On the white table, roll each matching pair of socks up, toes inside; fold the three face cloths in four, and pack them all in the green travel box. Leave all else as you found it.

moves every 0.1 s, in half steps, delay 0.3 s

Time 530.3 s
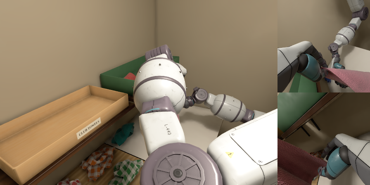C524 R531637467446540426419500559030t522534652i530583654m506585654e684649452 L534582445487587547424522439000t523451652i530432654m506433653e515564297

R500500500
hold
hold
hold
Rt500502500i500497500
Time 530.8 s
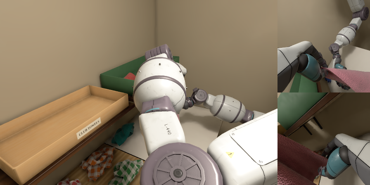C524 R531637465447541425418500557032t521532653i530584655m506584654e684649451 L534582445488587547424522439000t523451652i530432654m506433653e515564297

Ri500498499
Rt500506499i500496499m500499500
Rt500501500i500499500m500498501
Rt500502499i500498500m500500501
Rt500499500i500501500m500499500
Rt500502500i500498500m500497499
Rt500501500i500499500m500498499
Rt500505499i500496499m500497499
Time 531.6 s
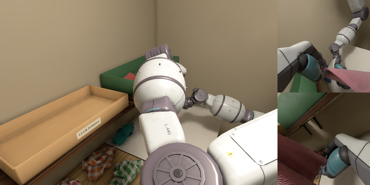C524 R531637465447541425418500558026t522536653i530581654m506583655e684649451 L534582445488587547424522439000t523451652i530432654m506433653e515564297

Rt500501500i500499500m500498500
Rt500501500i500499500m500500501
Rt500498501i500502501
Rt500499500i500501500m500501500
Rt500504499i500498499m500498499
Rt500502500i500497500m500497500
Ri500499500m500499500
Rt500504499i500498499m500499499
Rt500499500i500500501m500499500
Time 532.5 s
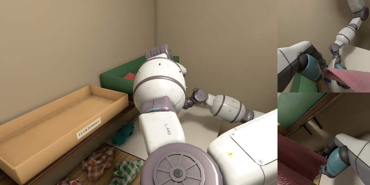C524 R531637465447541425418500558018t522540652i530578654m506579654e684649451 L534582445488587547424522439000t523451652i530432654m506433653e515564297

Rt499500500i500500501
Rt500503500i500498500m500499500
Rt501509498i500494498m500497499
Rt500498501i500499500m500501500
Rt500499500i500498500m500499500
Rt499495502i500503501m500501501
Rt500500501i500499501m500497501
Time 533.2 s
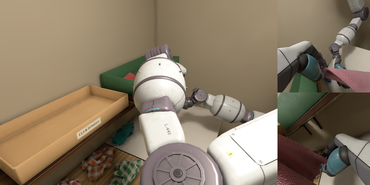C524 R531637465447541425418500558009t522545652i530573654m506576654e684649451 L534582445488587547424522439000t523451652i530432654m506433653e515564297

Rt500502500i500499500m499500500
Rt500501500i500499500m500499500
Ri500499500m500498500
Rt500501500i500499500m500499500
Rt500503500i500497500m500496500
Rt500503499m500499499
Rt500501500i500499500m500499500
Rt500502500i500498500m500497500
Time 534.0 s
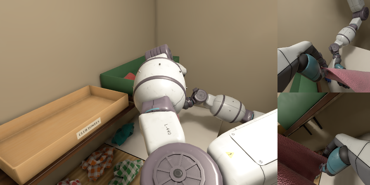C524 R531637465447541425418500558011t522543653i530573655m506574654e684649451 L534582445488587547424522439000t523451652i530432654m506433653e515564297

Rt500503501i500495500m500496501
Rt500504500m500495500
Rt500505500i500494500m500495500
Rt500506500i500493500m500494500
Ri500493499m500495500
